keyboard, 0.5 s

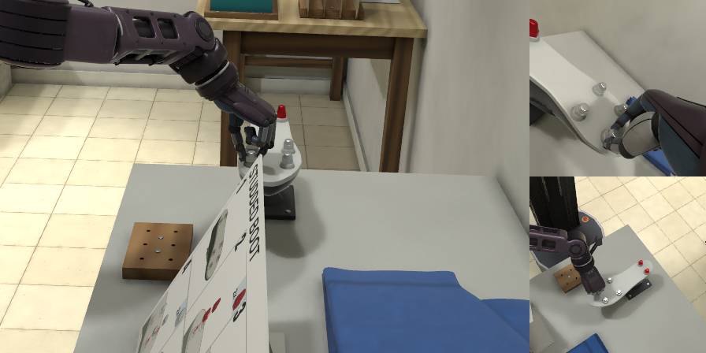R 3 533 1202, 0 100 0, 100 0 0, 4, tips 13 27 105, 13 50 106, 5 38 58, -8 34 53, -18 33 48. Base. Camera 1499, 2 43 90, 100 -4 0

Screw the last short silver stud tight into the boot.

> z6 thumb -12 -19 6 index 4 18 6
